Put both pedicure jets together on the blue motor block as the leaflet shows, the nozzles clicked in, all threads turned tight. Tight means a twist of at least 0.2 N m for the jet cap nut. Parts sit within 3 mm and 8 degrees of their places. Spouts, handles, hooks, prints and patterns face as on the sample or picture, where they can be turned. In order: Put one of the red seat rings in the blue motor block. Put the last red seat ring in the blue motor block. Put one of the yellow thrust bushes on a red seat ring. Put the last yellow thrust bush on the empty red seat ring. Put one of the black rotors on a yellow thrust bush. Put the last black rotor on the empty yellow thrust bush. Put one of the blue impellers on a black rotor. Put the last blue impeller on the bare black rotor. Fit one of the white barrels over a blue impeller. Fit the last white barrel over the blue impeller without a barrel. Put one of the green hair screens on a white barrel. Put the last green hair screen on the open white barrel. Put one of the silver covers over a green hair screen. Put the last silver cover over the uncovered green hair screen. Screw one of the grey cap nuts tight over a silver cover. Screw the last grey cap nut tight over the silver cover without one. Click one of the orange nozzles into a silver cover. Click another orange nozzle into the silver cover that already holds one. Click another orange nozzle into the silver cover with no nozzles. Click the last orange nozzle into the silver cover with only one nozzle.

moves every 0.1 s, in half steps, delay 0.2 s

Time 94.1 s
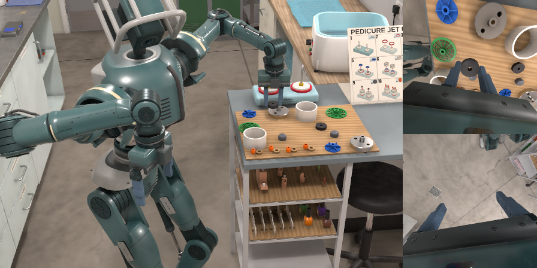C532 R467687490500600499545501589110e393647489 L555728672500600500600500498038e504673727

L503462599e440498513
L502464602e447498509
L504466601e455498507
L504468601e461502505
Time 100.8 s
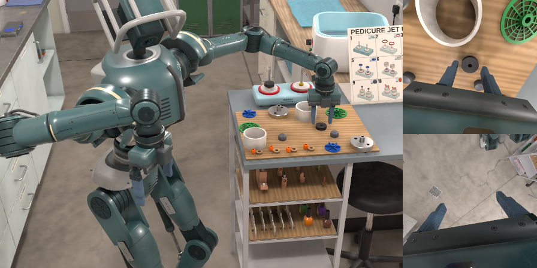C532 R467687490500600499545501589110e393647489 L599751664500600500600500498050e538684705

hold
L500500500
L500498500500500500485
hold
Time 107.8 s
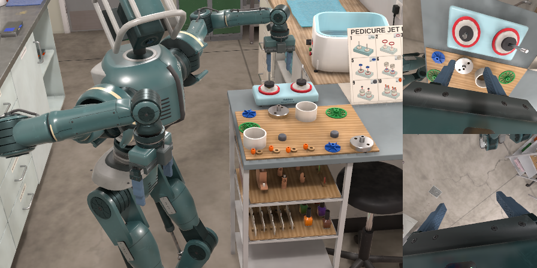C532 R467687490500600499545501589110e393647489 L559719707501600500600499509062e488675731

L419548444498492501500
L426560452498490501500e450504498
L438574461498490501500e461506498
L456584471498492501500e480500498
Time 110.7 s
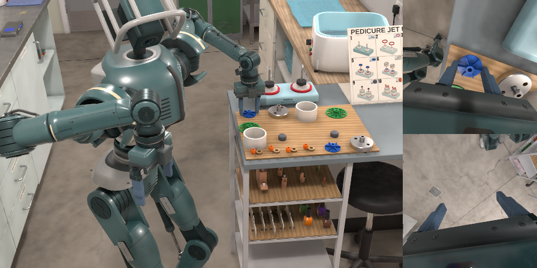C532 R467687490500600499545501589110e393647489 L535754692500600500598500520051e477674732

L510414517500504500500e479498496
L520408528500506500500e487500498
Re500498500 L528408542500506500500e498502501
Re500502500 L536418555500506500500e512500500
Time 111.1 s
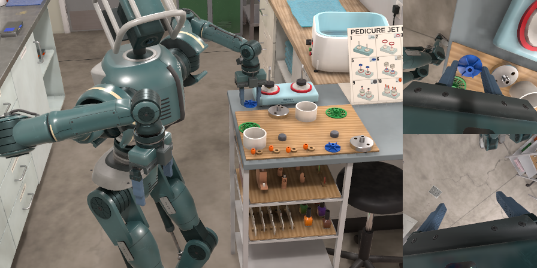C532 R467687490500600499545501589110e393647489 L537739694500600500598500518051e472675731

L542428564501506502500e520500502
L548436571501506502500e530498503
L553446575502506499500
L553460578502506499500
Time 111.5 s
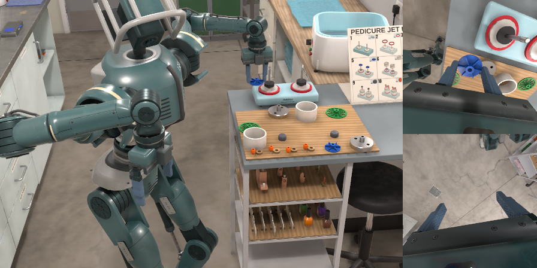C532 R467687490500600499545501589110e393647489 L545721706500600500599500514051e476674731

L547474572502506499500
L533496550
L520516528
L507516512
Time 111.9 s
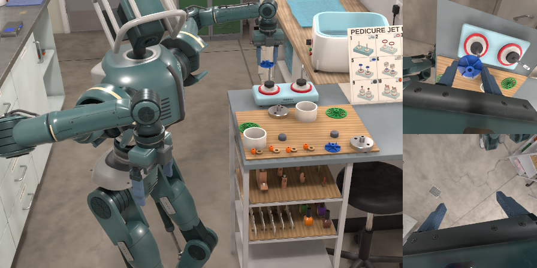C532 R467687490500600499545501589110e393647489 L555714722500600499600500509051e483673731

hold
L500502500
hold
hold
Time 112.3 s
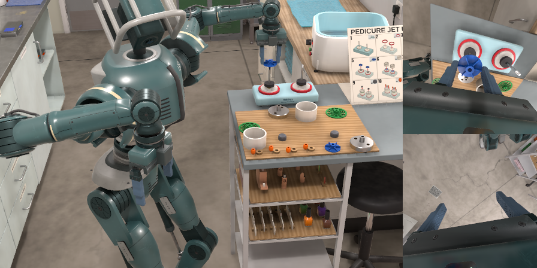C532 R467687490500600499545501589110e393647489 L557716724500600500600500509051e483673731

L500504500
L500508500
L500514500
L500522500
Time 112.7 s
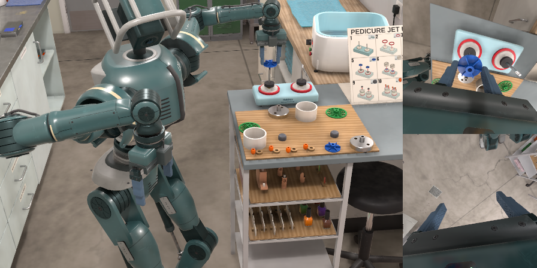C532 R467687490500600499545501589110e393647489 L557717724500600500600500509051e483673731

L500540500
L498558501e496508500
L498572501e498512501
L500570500
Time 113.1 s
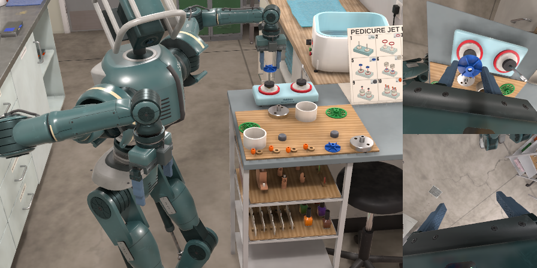C532 R467687490500600499545501589110e393647489 L557725724500600500600500509051e482674731

L502550499
L499524498
L499508498
L500502500
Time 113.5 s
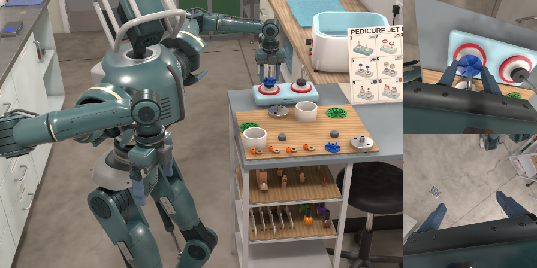C532 R467687490500600499545501589110e393647488 L557736724500600500600500509051e482674732

L500500500
hold
L500500500500500500510
L500500500500500500508
hold
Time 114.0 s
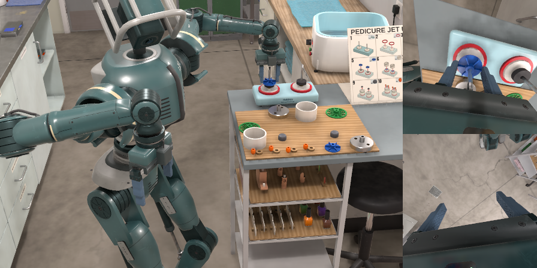C532 R467687490500600499545501589110e393647488 L557736724500600500600500509051e482674732

hold
L500496500
L500474500
L501448497
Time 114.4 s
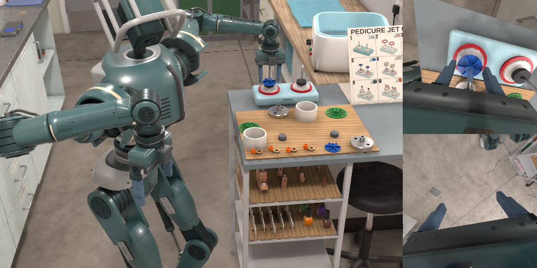C532 R467687490500600499545501589110e393647488 L557736724500600500600500509059e482674732

L505424490500502500500
L515416474500502500503
L530440442501504502500e547502497
L544474414499508503500e569506493
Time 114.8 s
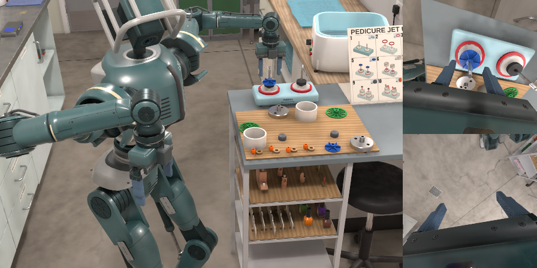C532 R467687490500600499545501589110e393647488 L557724722501600500600499509060e484673731

L551500403498508501500e575504489
L552510402500508500500e576504486
L550514401500508500500
L550516401500508500500
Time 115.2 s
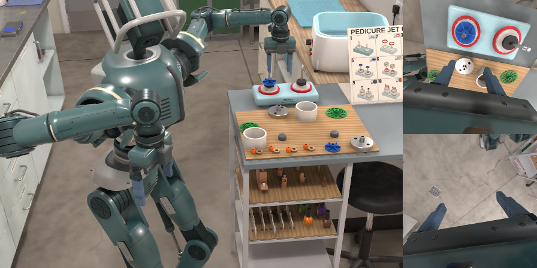C532 R467687490500600499545501589110e393647489 L566719705500600500600500504062e499674729

L550518401500508500500
L551518403499508498500
L551516403499508498500
L551516403500508500500
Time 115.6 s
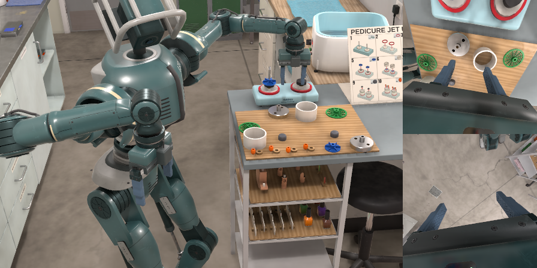C532 R467687490500600499545501589110e393647488 L577722683500600500600500498062e517675722

L551516403500508500500
L551518403500508500500
L551518403499508498500
L549520404499506498500
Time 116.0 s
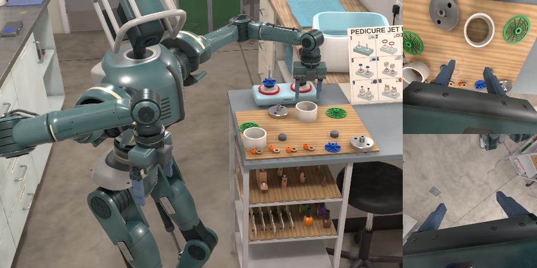C532 R467687490500600499545501589110e393647488 L588726662499600501600501492062e534678709

L547526405499506498500e561504423
L547538408500508500500e552506421
L542556423500508500500e543520424
L532572441500508500500e527528441
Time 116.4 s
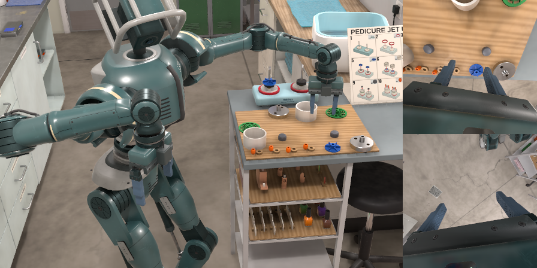C532 R467687490500600499545501589110e393647489 L598731642499600500599501487062e547680692

L518568465499506498500
L508554486
L502530496
hold
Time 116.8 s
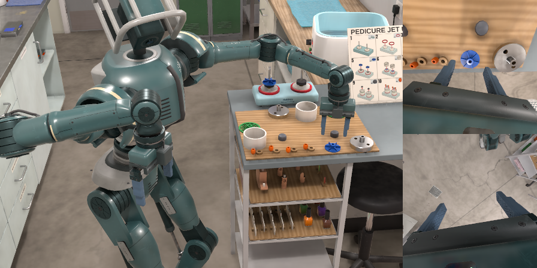C532 R467687490500600499545501589110e393647489 L604745631499600500598501482062e551685683

hold
hold
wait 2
L501498502
hold
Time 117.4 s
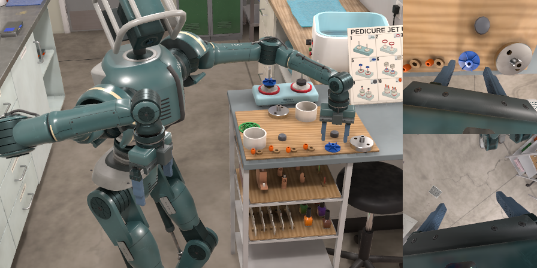C532 R467687490500600499545501589110e393647489 L604747630500600500598500482062e551686683

hold
hold
L497518499
L496532500
L497536499
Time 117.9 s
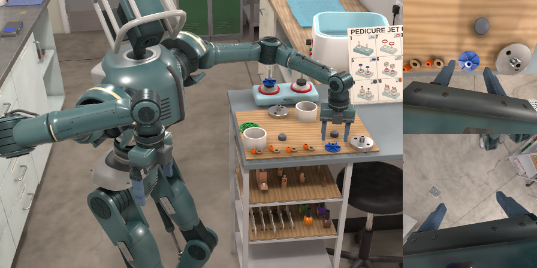C532 R467687490500600499545501589110e393647489 L604747631500600500598500482062e551686683

L500528500
L500514500
L500504500
hold
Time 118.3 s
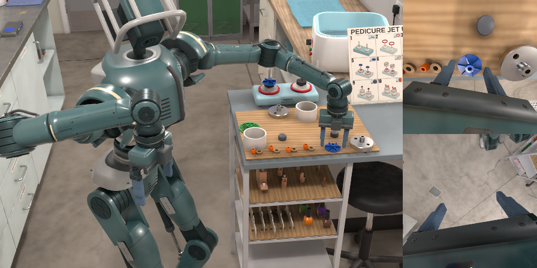C532 R467687490500600499545501589110e393647489 L603754631500600500598500482062e551688682

L500500500500500500485
hold
hold
hold
hold
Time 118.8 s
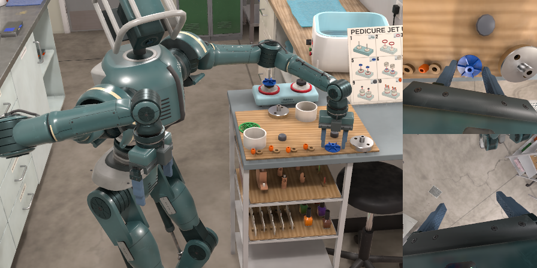C532 R467687490500600499545501589110e393647489 L603754630500600500598500482051e551689682

L500500500500500500495
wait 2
L500484500
L499462503
L497434511500498500500
L496418524500494500500
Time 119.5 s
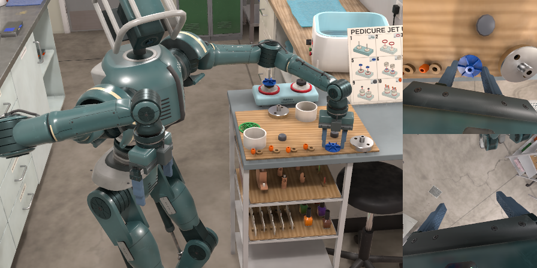C532 R467687490500600499545501589110e393647489 L603752631500600500598500482051e551687683

L494416544500494500500
L491422562500494500500
L487436578500492500500e471472556
L487452590501492502500e462474561
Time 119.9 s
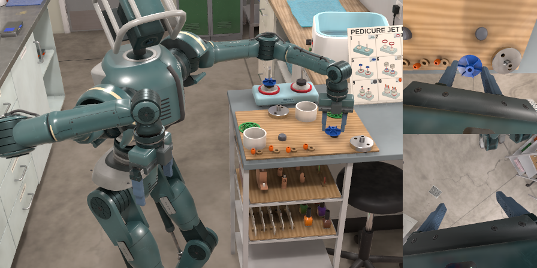C532 R467687490500600499545501589110e393647489 L602735637500600500599500485051e548681691

L484464597501494502500
L484472599501494502500
L484476599500492500500
L486478600500492500500
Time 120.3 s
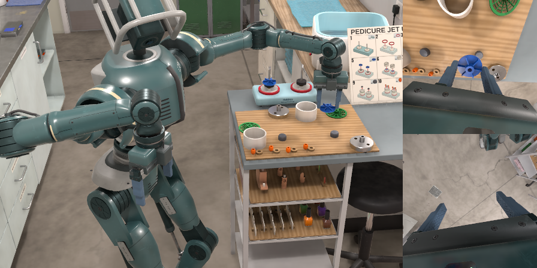C532 R467687490500600499545501589110e393648489 L599725657500600500600500491051e539677703

L485476601500494500500
L486476600500494500500
L485476601500492500500
L485476601500492500500
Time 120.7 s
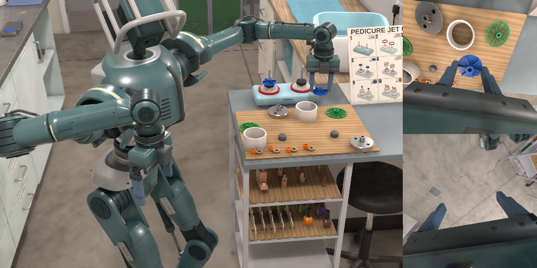C532 R467687490500600499545501589110e393648489 L596720678500600500600500496051e529676713

L485476601500492500500
L485478601503494501500
L485480601503494501500
L484484599500492500500
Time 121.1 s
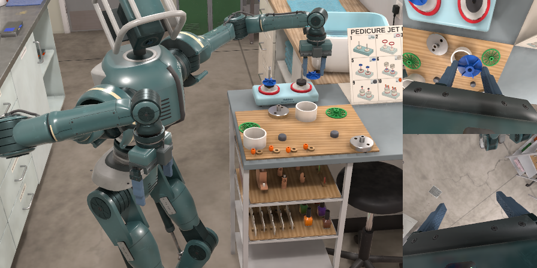C532 R467687490500600499545501589110e393648489 L593715700500600499600500502051e522676719

L484492597500492500500
L486502588502494499500
L492516559
L496524528
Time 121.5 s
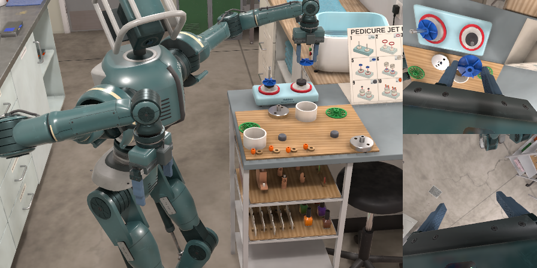C532 R467687490500600499545501589110e393648489 L590712721500600499600500507051e517675722

L498518508
L501506502
hold
hold
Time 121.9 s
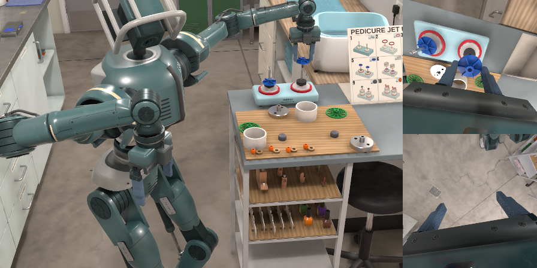C532 R467687490500600499545501589110e393648489 L589716727500600500600500507051e516675723

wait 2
L499500498
L501502497
hold
L500500500
hold
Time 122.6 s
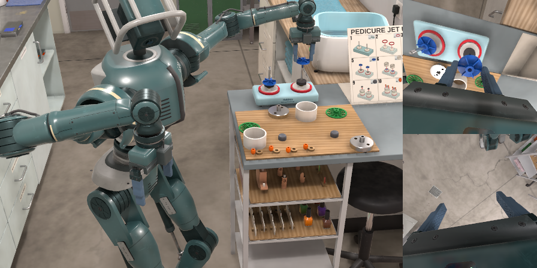C532 R467687490500600499545501589110e393648489 L589716727500600500600500507051e516675722

hold
L499504498
L499510498
L498516501
L498522501
L500538500
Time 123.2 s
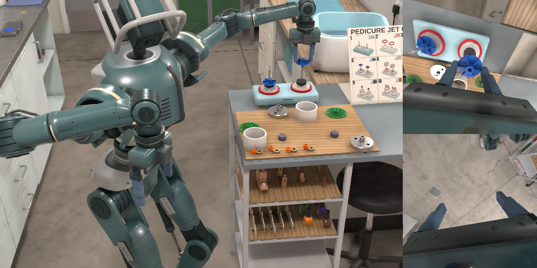C532 R467687490500600499545501589110e393648489 L589717726500600500600500507051e515675723

L500558500
L500572500
L500572500
L500550500
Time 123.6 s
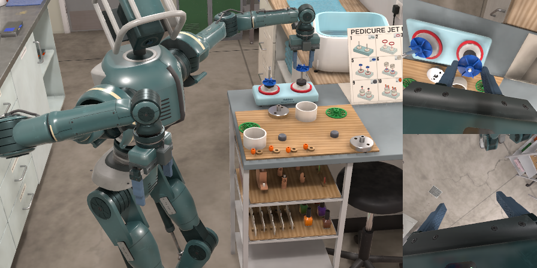C532 R467687490500600499545501589110e393648489 L589727727500600500600500507051e514676723

L500524500
hold
hold
hold
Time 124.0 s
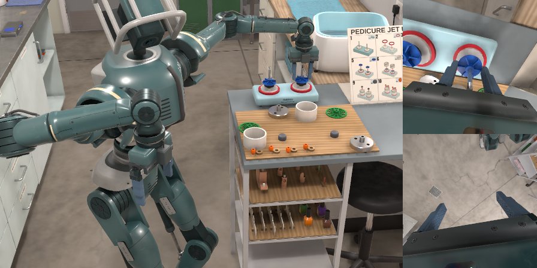C532 R467687490500600499545501589110e393648489 L589736727500600500600500507051e514676723

L500500500498500501510
L500500500500500500508
hold
hold
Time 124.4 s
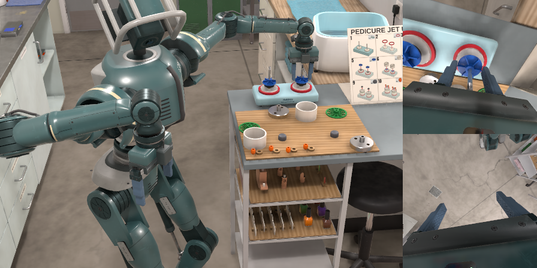C532 R467687490500600499545501589110e393648489 L589736727500600500600500507061e514676723

L500488500
L500466500
L500440496
L501416486
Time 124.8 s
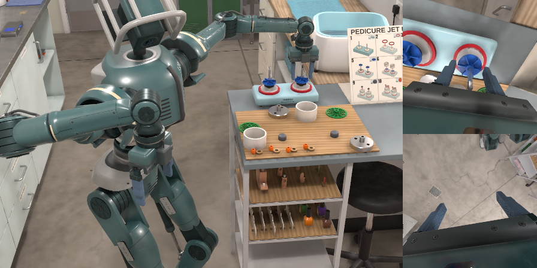C532 R467687490500600499545501589110e393648489 L589733727500600500600500507059e514676723

L500428462500500500531
L501462429
L500498404
L500518397
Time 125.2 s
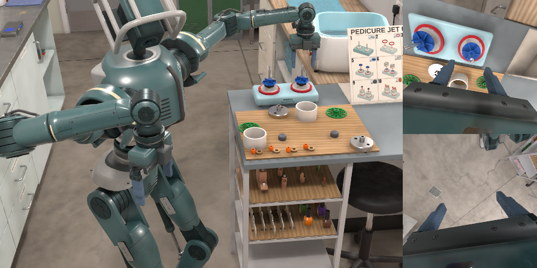C532 R467687490500600499545501589110e393647489 L589720719501600500600499507073e515675723

L499530400
L499538402498498501500
L499548411
L499562423498500501500
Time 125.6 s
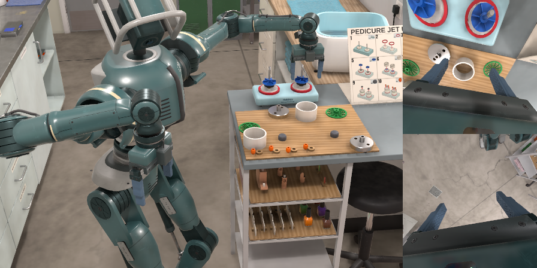C532 R467687490500600499545501589110e393647489 L589725697500600501600500508090e518676721

L499564444
L498554471
L499536491
L500516500
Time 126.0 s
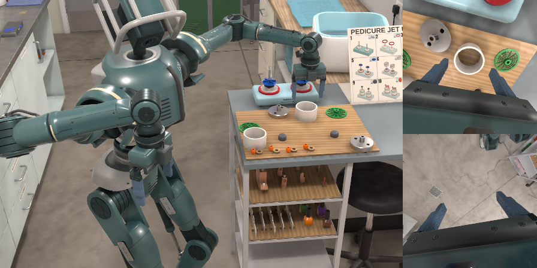C532 R467687490500600499545501589110e393647489 L588736685500600500600500508090e522678719

hold
hold
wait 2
L500518500
L500536500
